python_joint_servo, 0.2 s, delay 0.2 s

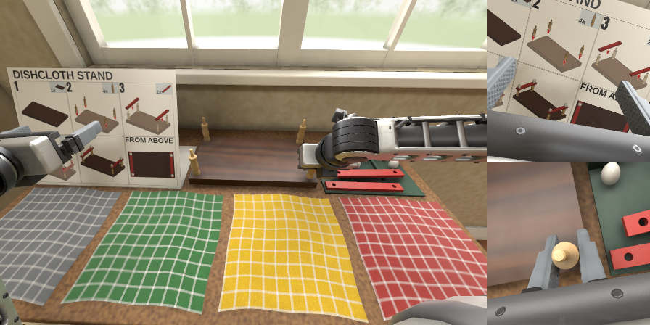R joints 91 76 -104 134 46 -76 87, 416 -313 57, 54 -20 -82, -35 -94 0, 20. L joints 19 10 0 136 15 -76 3, 507 202 217, 96 -17 -21, -18 -98 0, 110. Torso joints 307. Base. Head -18 42. Camera 119 -26 407, 71 -23 -67, -31 -95 0
right.servo_j([1.593, 1.319, -1.816, 2.345, 0.796, -1.335, 1.525])
right.gripper.move(0.020)
left.servo_j([0.339, 0.166, -0.007, 2.367, 0.261, -1.323, 0.044])
left.gripper.move(0.110)
torso.move(0.307)
base.move(0.000, 0.000, 0.000)
head.move(-0.315, 0.734)

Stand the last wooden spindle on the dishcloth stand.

right.servo_j([1.575, 1.315, -1.824, 2.337, 0.775, -1.321, 1.535])
right.gripper.move(0.000)
left.servo_j([0.340, 0.165, -0.008, 2.365, 0.260, -1.323, 0.044])
